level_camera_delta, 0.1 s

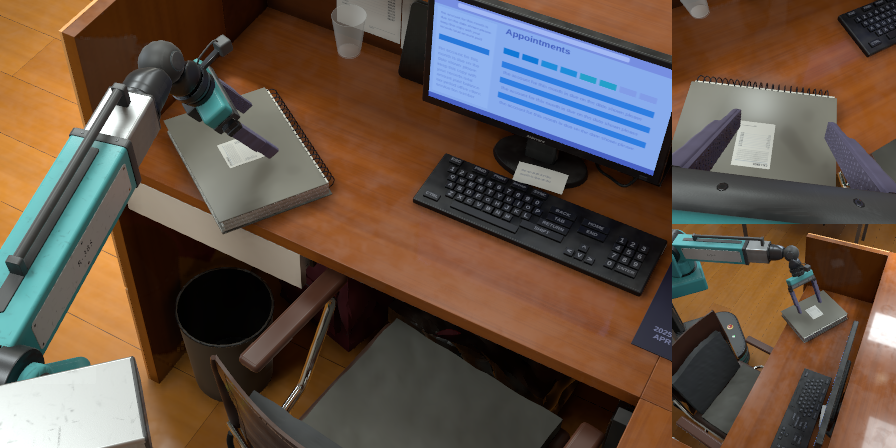R -162 1410 1440, 50 82 28, 43 5 -90, 111. Camera 1542, -1 76 65, 100 1 0

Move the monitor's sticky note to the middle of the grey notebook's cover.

R502476497511500505517
